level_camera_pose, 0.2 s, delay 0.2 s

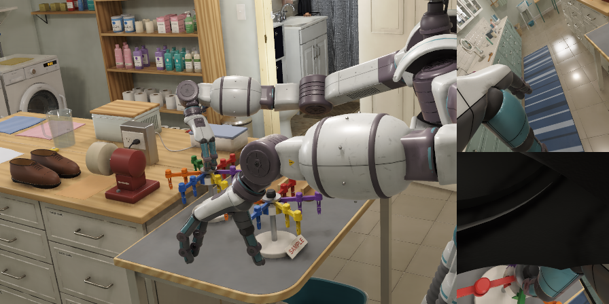R -143 755 1941, -1 100 -1, 25 -1 -97, 34, tips 21 31 153, 33 86 155, 9 85 154. L -67 616 1066, 0 100 0, 94 0 -33, 119, tips 21 14 152, 30 -130 154, 6 -130 154. Base. Camera 952, -3 35 94, 100 9 0
R464689735499600499525499403034t500500500i500500500m500500500 L483654516500600500594500467119t500500500i500500500m500500500 B500500500

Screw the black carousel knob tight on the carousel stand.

R464689735499600499525499403035t500499500
